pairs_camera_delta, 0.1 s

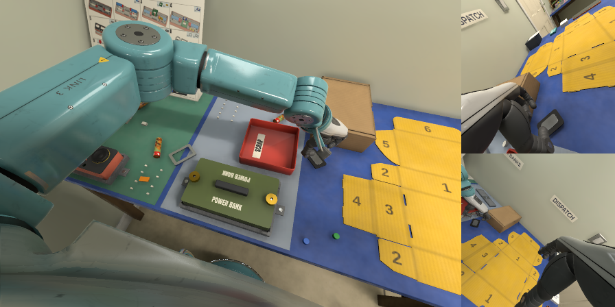R 500 84 134, 0 55 84, 31 -80 52, 96, tips 15 -12 123, 21 106 124, 4 106 125. L 240 -5 519, 2 57 82, -92 33 -20, 27, tips 16 -18 106, 16 -76 107, 6 -43 75. Base. Head 18 57. Camera 471, 0 -54 -84

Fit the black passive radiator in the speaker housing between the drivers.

L: position x=+0 y=+2 z=+6 grip=+1 thumb thumb_x=+0 thumb_y=+0 thumb_z=+0 index index_x=+0 index_y=+0 index_z=+0 middle middle_x=+0 middle_y=+0 middle_z=+0 | base forward=+0 left=+0 turn_left=+0.0
